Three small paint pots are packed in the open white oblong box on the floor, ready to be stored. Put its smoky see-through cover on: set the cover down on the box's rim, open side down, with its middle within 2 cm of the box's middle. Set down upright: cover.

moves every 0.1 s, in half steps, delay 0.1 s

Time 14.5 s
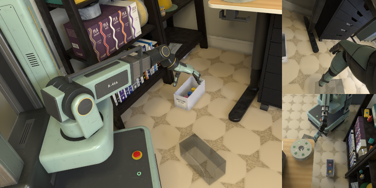C539 R524692499500600500599500511096t515488623i521606624m504606625r487607622e480636474

hold
R510502487501498502500
R527508469502492503500
R544518440504486505500
R556526416507480505500
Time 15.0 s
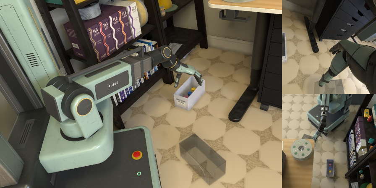C539 R527693496499600501599501514096t515488623i521606624m504606625r487607622e483637470

R559532393508476507500
R555538378508472507500
R540542370507470509500
R525548363507470509500
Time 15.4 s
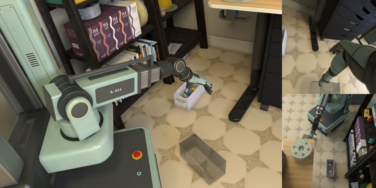C539 R535699478494600504596505529096t515488623i521606624m504606625r487607622e493641451

R505552364506470511500
R489556366505470509500
R476558379503474508500
R469558395503476508500
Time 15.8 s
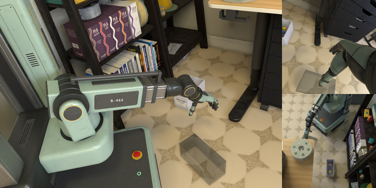C539 R535708456487599507589508544096t515488623i521606624m504606625r487607622e496648430

R470554419502482506500
R476548443501488504500
R484536467500494503500
hold
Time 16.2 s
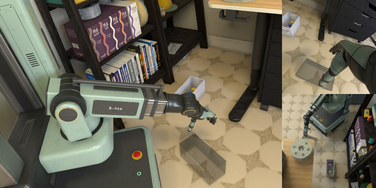C539 R531716446484599507585510551096t515488623i521606624m504606625r487607622e495653421

hold
hold
hold
R500500500
R500508500e500508500
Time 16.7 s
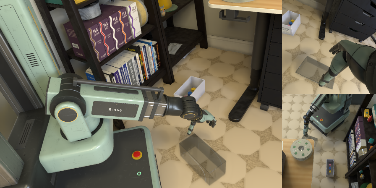C539 R530717444484598506585511552096t515488623i521606624m504606625r487607622e494655419

R500520500e500520500
R500536500e502536499
R500550500e502552499
R500564500e502564499
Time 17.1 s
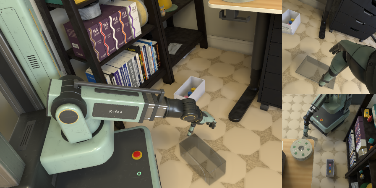C539 R530721444484598506585511552096t515488623i521606624m504606625r487607622e494657419

R500568500e502568499
R502566499e502566499
R500562500e502564499
R500560500e500560500
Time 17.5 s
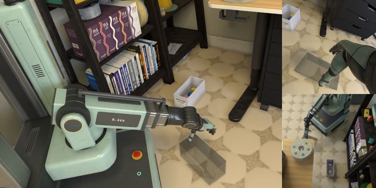C539 R530732444484598506585511552096t515488623i521606624m504606625r487607622e494668419

R500558500e500558500
R500552500e500552500
R500546500e502548499
R500550500e500552500
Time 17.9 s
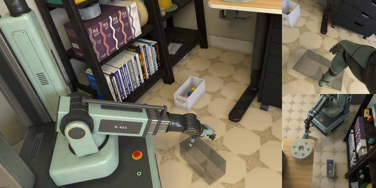C539 R530742444484598506585511552096t515488623i521606624m504606625r487607622e494679419

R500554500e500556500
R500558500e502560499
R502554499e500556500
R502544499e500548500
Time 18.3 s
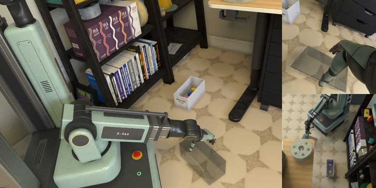C539 R530751444484598506585511552096t515488623i521606624m504606625r487607622e494688420

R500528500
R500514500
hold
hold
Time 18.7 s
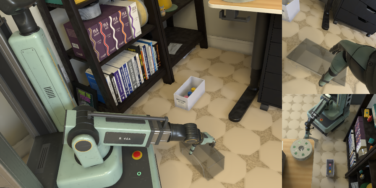C539 R530755444484598506585511552096t515488623i521606624m504606625r487607622e494692419

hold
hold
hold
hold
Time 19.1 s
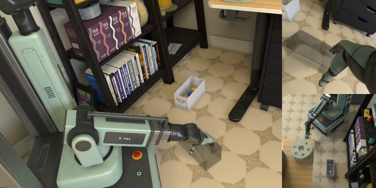C539 R530755444484598506585511552096t515488623i521606624m504606625r487607622e494692419

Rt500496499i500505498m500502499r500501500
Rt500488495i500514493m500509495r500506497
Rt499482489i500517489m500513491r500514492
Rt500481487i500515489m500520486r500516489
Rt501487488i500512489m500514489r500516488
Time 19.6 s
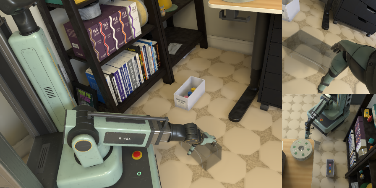C539 R530755444484598506585511552096t514473615i521620617m504617618r487617616e494692419

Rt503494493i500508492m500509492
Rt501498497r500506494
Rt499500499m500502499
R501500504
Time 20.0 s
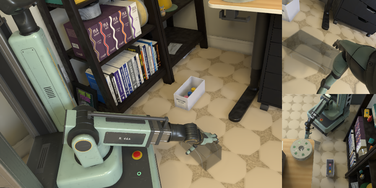C539 R530755444484598506585511552096t516464606i521630607m504630608r487630605e494692419

R499506521502500499500
R499512541503500495500
R498518562505500491500
R498522575507500489500
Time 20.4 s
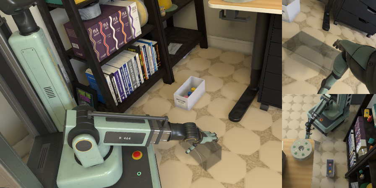C539 R530756450486599508585508552096t515464606i521630607m504630608r487631604e494694423

R497524584507500489500
R499524582507500489500
R499530567
R499534547503500495500t500502502i500498502m500497502r500498502
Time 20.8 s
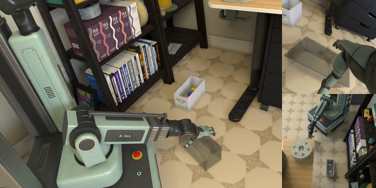C539 R530761463492599511585502552096t515464606i521630607m504630608r487631604e492699432

R498536524503500498500t500503503i500499500m500499500r500496504
R500532510t500506505i500496503m500497501
R501522502t500499500i500498502m500499502r500499501
Rt500501501m500499501r500499501
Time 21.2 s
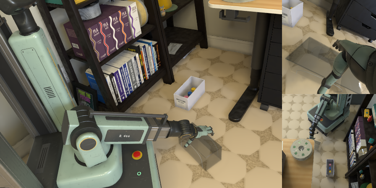C539 R530766466493599512585500552096t515468610i521627609m504628610r487627608e492704434

Rt500508505i500496502m500497501
Rt500500501i500499501m500498501
Rt500503502i500497502
Rt500495497i500502499m500502500r500499500
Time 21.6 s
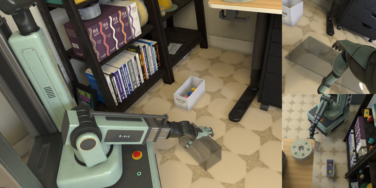C539 R530767466493599512585500552096t515470612i521625611m504626611r487626609e492704434

Rt500501501i500498502m500498502r500496503
Rt500503502i500497503m500496504r500495504
Rt500504503i500496504m500495504
Rt500503502i500495504m500495504r500495504
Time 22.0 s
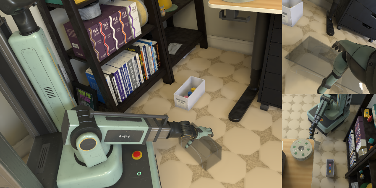C539 R530767466493599512585500552096t515472614i521622614m504623615r488622612e492704434

Ri500494504m500495504r500495504
Rt500501501i500493504m500495504r500495504
Rt500502501i500494503m500495503r500494503
Rt500503502i501500500m500494503r500494503
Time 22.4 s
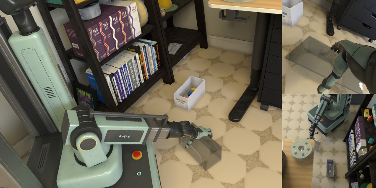C539 R530766466493599512585500552096t515475615i521615618m504616620r488615617e492704434

Rt500504502i500502499m500495503r500495503
Rt500504503i500502499m500495503r500496503
Rt500504503m500496503r500501499
Rt500504502m500495503
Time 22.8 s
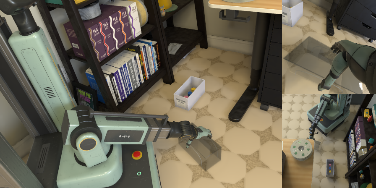C539 R530766466493599512585500552096t515480619i521617618m504610623r488611619e492704434

Rt500504502m500495502r500502499
Rt500506503m500499500
Rt500504502
Rt500506502i500497502m500496501r500498501
R500500500t500512503i500493503m500492502r500497501
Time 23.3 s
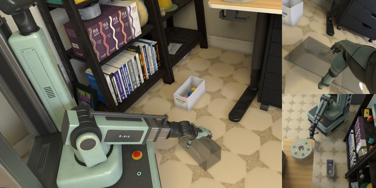C539 R530766466493599512585500552096t515483621i521617618m504610624r488613618e492704434

Rt500515503i500491503m500490502r500496501
Rm500490502
Rt499512503m500488502
hold
hold
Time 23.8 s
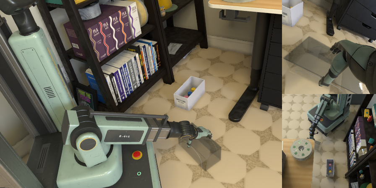C539 R530766466493599512585500552096t515487622i521611620m504609625r488610619e492704434

hold
R500500500
R500490503
R501476504
R501454512500504500500
R502436522500506500500
R501420537500512500500
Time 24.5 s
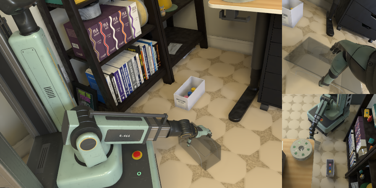C539 R530762467493599512586500551096t515487622i521611620m504609625r488610619e491699436

R502414552500516500500
R503416566500520500500
R504422576502522499500
R505436575502522499500
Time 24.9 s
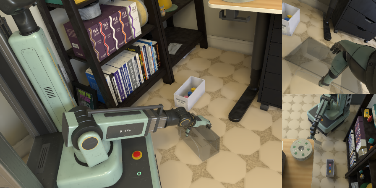C539 R530749475494599512590501544096t515487622i521611620m504609625r488610619e490689444

R503450566502520499500
R503470543
hold
R501494507
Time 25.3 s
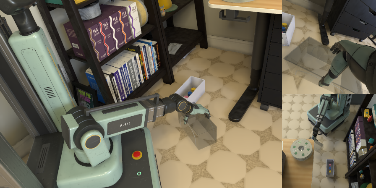C539 R531742485495599513594500534096t515487622i521611620m504609625r488610619e489684453

hold
Rt498511502i500497501
hold
R501490507500504500500
R501474524500508500500
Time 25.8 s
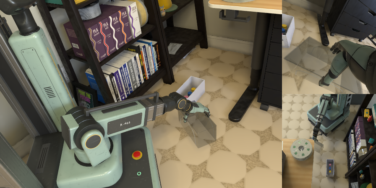C539 R531741486496599513594500534096t515488622i521611620m504609625r487610619e489684453

R504460553500516500500
R505454585500526500500
R507456609500534500500
R509460628500538500500
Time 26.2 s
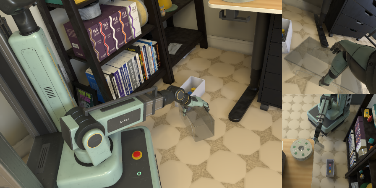C539 R532735497497599513597500522096t515488622i521611620m504609625r487610619e489679465

R509466635502540499500t498509502m501487502r500497501
R509472641502542499500
R508478643503544500500
R508484643503544500500
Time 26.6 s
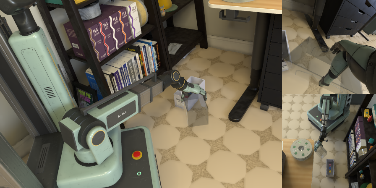C539 R533731519500599514600500499096t515487622i521611620m504609625r487610619e489677490

R509488645503544500500
R509492645500542500500
R509496645500542500500
R508500646500542500500
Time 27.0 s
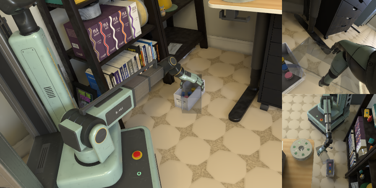C539 R535730539503599514597500478096t515487622i521611620m504609625r487610619e491676511

R507502645502542499500
R508504643500542500500
R508504636500540500500
R507504626500538500500
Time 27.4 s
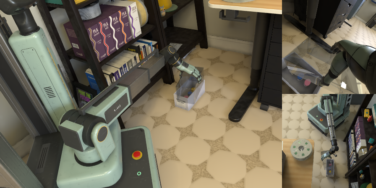C539 R536731566507599513588500452096t515487622i521611620m504609625r487610619e495678547

R506504605500532500500
R506504582500524500500
R504502553500516500500
R502500529
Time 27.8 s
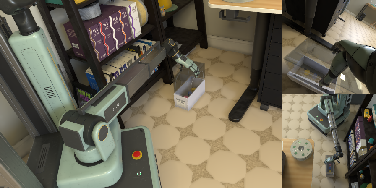C539 R537732580509599511580499440096t515487622i521611620m504609625r487610619e497679564

hold
hold
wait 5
R500494500
hold
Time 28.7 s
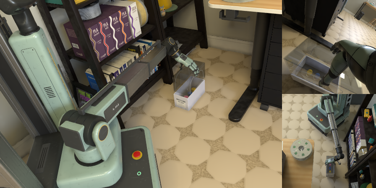C539 R537732582510599511578499438096t515487622i521611620m504609625r487610619e498679568

hold
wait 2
R499508498
R494518499
R494524499
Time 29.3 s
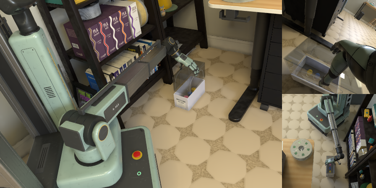C539 R537732582510599511578499438096t515487622i521611620m504609625r487610619e497680568

R497524500
R500518500
R500514500501502502500
R500508500t499509502i499498502r501497502
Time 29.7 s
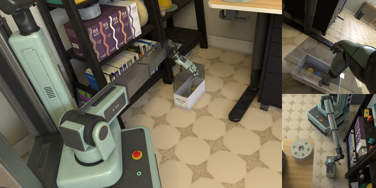C539 R537736582510599511578499438096t515487622i521611620m504609625r487610619e497683568

hold
R502500499500500500500i499497501r500496502
Rr500494502
hold
R500500500
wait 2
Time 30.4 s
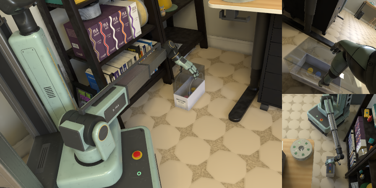C539 R537737582509599511578499438096t516485621i520611619m504609625r488611620e497684568

R500502500t499505501i500499500m501494501r500497501
Rt500499500i500499500m500499500r500500501
Ri500501500m500501500r500501500
Rt500499499r500500499
Rt500500499i500501499m500501499r500500499
Ri500501499r500501499
Rt499495497i500505496m500505497r500505497
Rt500490495i500511493m500510493r500508494
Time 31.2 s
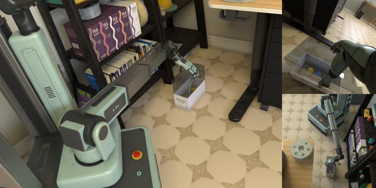C539 R537738582509599511578500438096t516484620i521613618m504611624r487612619e497684568

Rt502489495i500512492m500510492r500508494
Rt499493496m500508493r500508495
Rt498496497i500503498
Rt499498498i500500501
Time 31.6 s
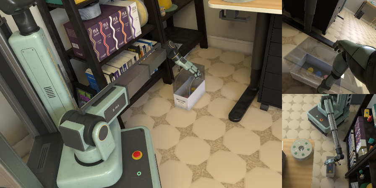C539 R537738582509599511578500438096t516473615i521626610m504622615r487622612e497684568

R499490498t500496496i500502498m500503497r500503497
R499478498t500493494i500504497m500506495r500506494
R500460500m500507495r500507494
R498442501t500496496m500504496
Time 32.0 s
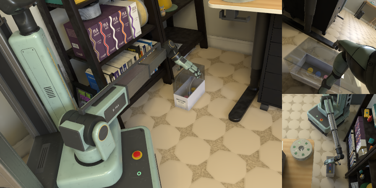C539 R537736582509599511578500437096t515466609i521629608m504627611r487628607e497683568

R498424501
R497410502
R498410501
R498420501
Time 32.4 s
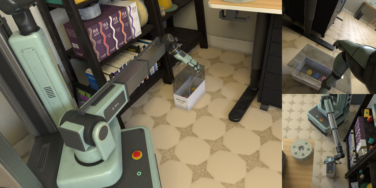C539 R536722582509599511578500438096t515464606i521630607m504630608r487631605e497671568

R498442501
R498466501
R500484500
hold
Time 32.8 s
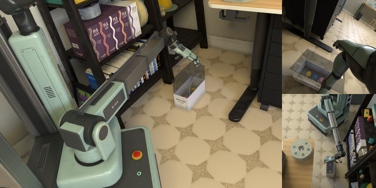C539 R536715583509599511578500438096t515464606i521630607m504630608r487631605e496664569

hold
hold
hold
hold
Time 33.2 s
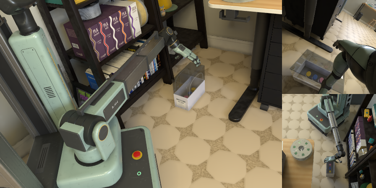C539 R536715582509599511578500438096t515464606i521630607m504630608r487631605e496664568

hold
hold
hold
hold
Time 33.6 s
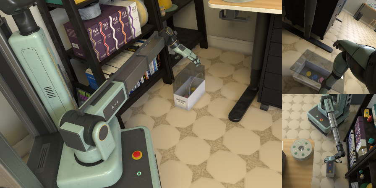C539 R536715582509599511578500438096t515464606i521630607m504630608r487631605e496664568

done
